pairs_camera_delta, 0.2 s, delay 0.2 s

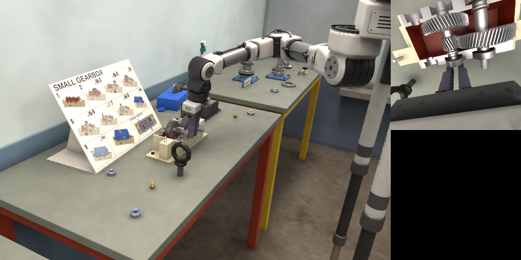R -10 10 1235, -13 89 43, 46 -33 82, 11. Base. Camera 569, 5 -92 -40

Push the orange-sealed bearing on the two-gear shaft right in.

position x=-17 y=-5 z=+8 rotation rx=+0.4 ry=-0.3 rz=+1.0 grip=-1
